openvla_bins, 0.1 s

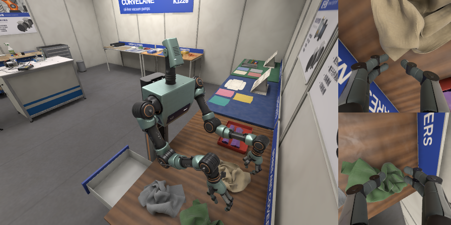R 248 433 717, 31 91 27, 67 -1 -74, 40, tips 0 -29 146, 12 28 147, -12 28 146. L 524 368 981, 2 84 54, -48 -47 74, 26, tips 0 22 145, 12 -21 147, -12 -21 147. Base. Camera 1716, -2 -84 -55

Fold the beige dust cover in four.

128 128 128 128 128 128 80 128 128 128 128 128 128 128 128 128 128 132 130 128 128 128 53 128 128 128 128 128 128 128 128 128 128 128 128
